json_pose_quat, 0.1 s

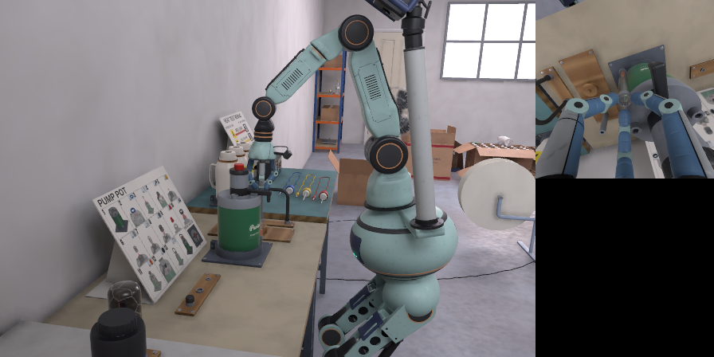R 358 1 214, 3 3 -100, 84 54 4, 21, tips 0 -18 146, 16 9 146, -16 9 147. Base. Camera 318 1403 582, 1 -97 -24, -100 -2 2
{"arm": {"position": [0.358, 0.001, 0.214], "rotation": [0.005, 0.481, 0.877, 0.020], "gripper": 0.021, "thumb": [0.000, -0.018, 0.146], "index": [0.016, 0.009, 0.146], "middle": [-0.016, 0.009, 0.147]}, "base": [0.000, 0.000, 0.000]}

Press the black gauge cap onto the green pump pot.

{"arm": {"position": [0.358, 0.000, 0.219], "index": [0.016, 0.009, 0.147], "middle": [-0.017, 0.009, 0.147]}}
